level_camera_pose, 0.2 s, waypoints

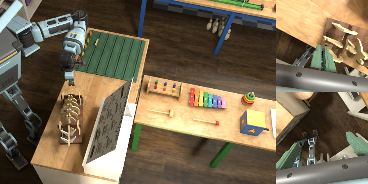R -614 1194 479, 0 100 0, -64 0 -77, 110. L -273 1377 1046, -1 100 1, 13 1 -99, 5. Base. Camera 1567, 8 81 58, 100 -9 0
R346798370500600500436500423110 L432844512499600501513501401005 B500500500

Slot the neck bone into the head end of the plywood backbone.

R346799370500600500436500423110 L431846508500600501510501400000
